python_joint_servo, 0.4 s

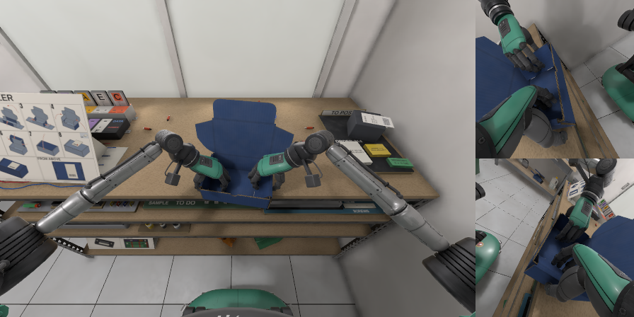R joints 33 38 -37 107 71 -76 -39, 432 -91 866, 0 -1 -100, 18 98 -1, 40, tips 15 23 124, 21 76 125, 4 79 125, -13 72 121, -28 71 109. L joints 42 38 -48 100 72 -74 -41, 442 90 842, -1 11 -99, -11 99 11, 61, tips 15 -9 124, 21 -87 126, 4 -84 126, -12 -85 122, -28 -87 109. Torso joints 280. Base. Head 0 42. Camera 119 0 1334, 68 0 -73, 0 -100 0
right.servo_j([0.580, 0.665, -0.642, 1.861, 1.233, -1.326, -0.682])
right.gripper.move(0.040)
right.move_thumb(0.015, 0.023, 0.124)
right.move_index(0.021, 0.076, 0.125)
right.move_middle(0.004, 0.079, 0.125)
right.move_ring(-0.013, 0.072, 0.121)
right.move_little(-0.028, 0.071, 0.109)
left.servo_j([0.734, 0.668, -0.844, 1.749, 1.251, -1.297, -0.716])
left.gripper.move(0.061)
left.move_thumb(0.015, -0.009, 0.124)
left.move_index(0.021, -0.087, 0.126)
left.move_middle(0.004, -0.084, 0.126)
left.move_ring(-0.012, -0.085, 0.122)
left.move_little(-0.028, -0.087, 0.109)
torso.move(0.280)
base.move(0.000, 0.000, 0.000)
head.move(0.001, 0.733)

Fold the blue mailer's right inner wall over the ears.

right.servo_j([0.678, 0.614, -0.755, 1.810, 1.109, -1.449, -0.608])
right.gripper.move(0.035)
right.move_thumb(0.015, 0.027, 0.124)
right.move_middle(0.004, 0.079, 0.126)
right.move_ring(-0.013, 0.074, 0.121)
right.move_little(-0.028, 0.063, 0.109)
left.servo_j([0.737, 0.658, -0.864, 1.730, 1.225, -1.303, -0.713])
left.gripper.move(0.063)
left.move_index(0.021, -0.086, 0.126)
left.move_middle(0.004, -0.087, 0.126)
left.move_little(-0.028, -0.086, 0.109)
